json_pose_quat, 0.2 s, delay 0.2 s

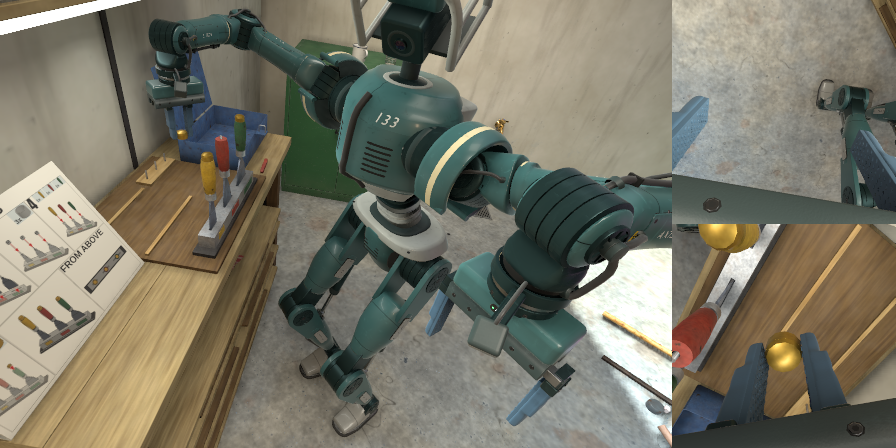R 406 -323 1054, 0 0 -100, 99 11 0, 26. L 310 471 1123, 0 0 -100, 0 -100 0, 110. Base. Camera 608 551 1481, -50 -61 -61, -83 55 13
{"right": {"position": [0.406, -0.323, 1.054], "rotation": [0.001, 0.666, 0.746, -0.003], "gripper": 0.026}, "left": {"position": [0.310, 0.471, 1.123], "rotation": [0.000, 1.000, 0.000, 0.000], "gripper": 0.110}, "base": [0.000, 0.000, 0.000]}

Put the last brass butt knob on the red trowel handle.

{"right": {"position": [0.374, -0.330, 1.064], "rotation": [0.002, 0.537, 0.844, -0.001], "gripper": 0.000}}
